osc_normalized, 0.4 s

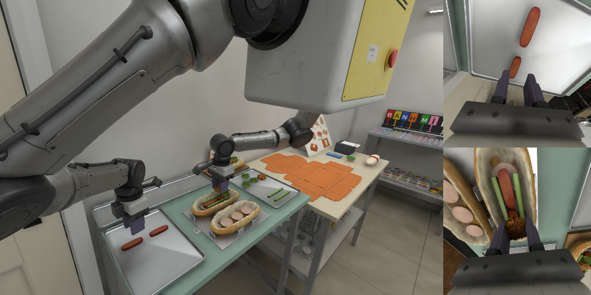R 318 -14 83, 0 0 -100, 100 1 0, 31. L 322 317 76, 0 0 -100, -99 -14 0, 29. Camera -201 462 514, 69 -63 -35, -66 -75 4

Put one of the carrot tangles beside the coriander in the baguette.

[-0.030, 0.112, -0.007, 0.000, 0.000, 0.000, 0.40, 0.022, 0.058, -0.017, 0.000, 0.003, -0.197, 0.38]
